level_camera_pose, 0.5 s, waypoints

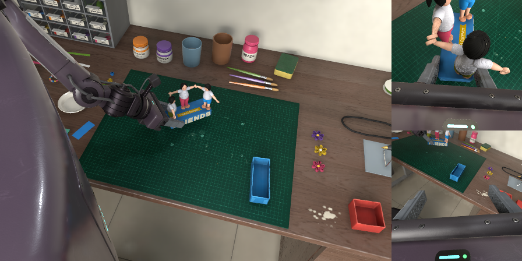R 233 591 118, -15 36 92, 93 -27 25, 110. L -38 752 645, 67 66 34, 44 0 -90, 56. Camera 813, 2 78 62, 100 -3 0
R558648279485536592593473525110 L490688411567566534544500410056

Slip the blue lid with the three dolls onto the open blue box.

L509685377541565564584500446046
